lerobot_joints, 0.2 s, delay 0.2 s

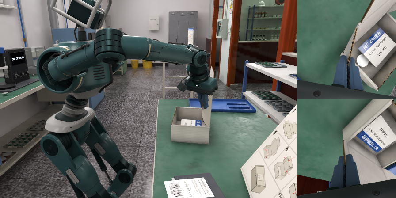R joints 112 25 -118 74 -57 58 -20, 589 -91 190, 17 33 -93, -86 51 2, 2. L joints 99 54 -98 89 108 -57 -20, 573 216 192, 34 -46 -82, -78 -62 3, 2. Torso joints 360. Base. Camera 598 -956 478, -25 92 -30, 97 26 -2
{"right_j1.pos": 111.9, "right_j2.pos": 24.9, "right_j3.pos": -118.2, "right_j4.pos": 74.4, "right_j5.pos": -56.7, "right_j6.pos": 58.3, "right_j7.pos": -20.3, "right_grip.pos": 2, "left_j1.pos": 99.1, "left_j2.pos": 53.9, "left_j3.pos": -97.9, "left_j4.pos": 89.3, "left_j5.pos": 108.1, "left_j6.pos": -56.9, "left_j7.pos": -20.0, "left_grip.pos": 2, "t1.pos": 359.8, "forward.pos": 0.0, "left.pos": 0.0, "turn_left.pos": 0.0}

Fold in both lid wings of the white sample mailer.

{"right_j1.pos": 119.4, "right_j2.pos": 22.5, "right_j3.pos": -126.6, "right_j4.pos": 84.0, "right_j5.pos": -60.6, "right_j6.pos": 49.8, "right_j7.pos": 7.1, "right_grip.pos": 0, "left_j1.pos": 105.1, "left_j2.pos": 54.4, "left_j3.pos": -105.0, "left_j4.pos": 101.1, "left_j5.pos": 90.9, "left_j6.pos": -52.1, "left_j7.pos": 14.9, "left_grip.pos": 0, "t1.pos": 359.4, "forward.pos": 0.0, "left.pos": 0.0, "turn_left.pos": 0.0}
